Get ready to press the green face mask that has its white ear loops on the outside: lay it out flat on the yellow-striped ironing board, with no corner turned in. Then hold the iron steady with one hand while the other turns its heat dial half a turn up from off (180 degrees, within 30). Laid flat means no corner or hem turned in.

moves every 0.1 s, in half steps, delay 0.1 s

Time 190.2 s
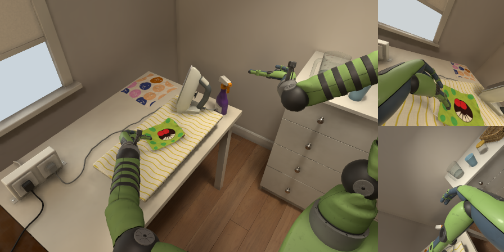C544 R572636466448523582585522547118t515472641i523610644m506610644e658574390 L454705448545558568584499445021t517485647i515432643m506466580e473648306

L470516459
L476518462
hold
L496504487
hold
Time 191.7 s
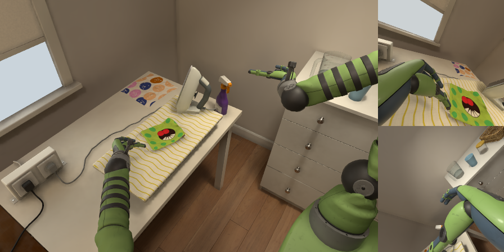C544 R572636466449523583585522547118t515472641i523610644m506610644e658574390 L449708441547558567582499442021t517485647i515432643m506466580e469660298

L500524545501508499500t498502500
L500536565501512499500
L500544571501512499500t498502500
L500552562501510499500
L501560550501508499500
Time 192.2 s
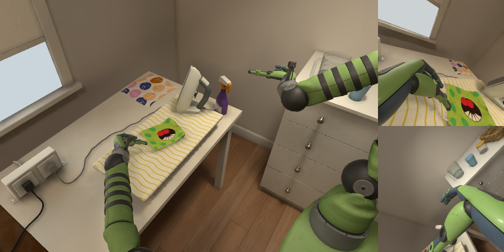C544 R572636466449523582585522547118t515472641i523610644m506610644e658574390 L449713451552557564578499437022t517487647i515432643m506466580e471672307

L501560530
L501552513
L501532501
L501516499
hold
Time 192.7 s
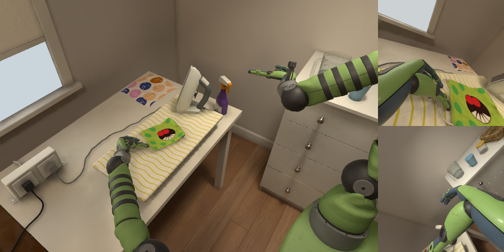C544 R572636466449523582585522547118t515472641i523610644m506610644e658574390 L449724456554556562576499435023t516487647i515432643m506466580e477684317

hold
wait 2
L501500499
L501504499
L501508499
L501512499e506518503
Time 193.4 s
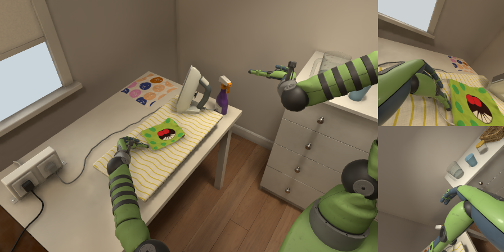C544 R572636466449523583585522547118t515472641i523610644m506610644e658574390 L449725456554556563576499435022t516487647i515432643m506466580e477684317

L501496499i499499501e501500501
hold
L503496497t498500500i499498501
hold
hold
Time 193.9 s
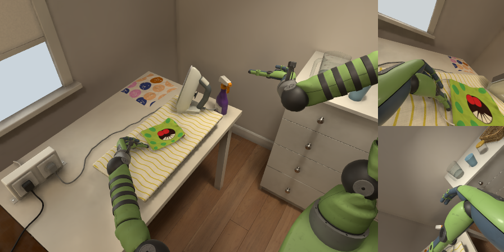C544 R572636466449523582585522547118t515472641i523610644m506610644e658574390 L449724456554556563576499435022t516487647i515432644m506466580e477684317

hold
L494500489t499506499i500492500
L489500477501498501500t499511499i500485500
L482500465501496501500t499516498i500478499
L478500457t499518497i499474498
L476500453500496500500t499515497i499476497
